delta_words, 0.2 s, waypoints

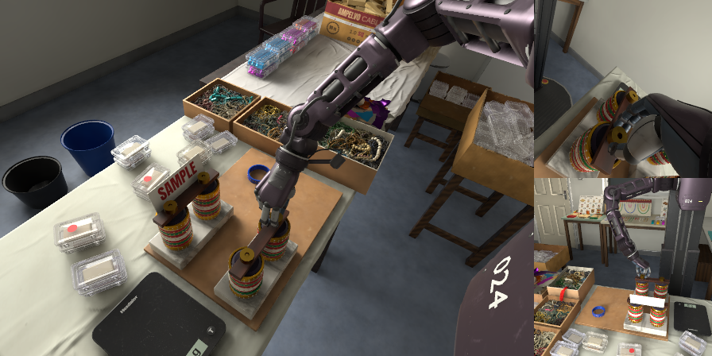R 59 518 371, 1 100 0, -57 0 -82, 20, tips 13 21 104, 20 53 106, 6 55 106, -8 34 49, -18 33 44. Base. Camera 693, 6 73 68, 100 -8 0

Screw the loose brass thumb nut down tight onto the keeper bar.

R right 1 up 1 away 1 cw 28 close 15t501510497i498492497m500492497r500501499l500501499 B500500500
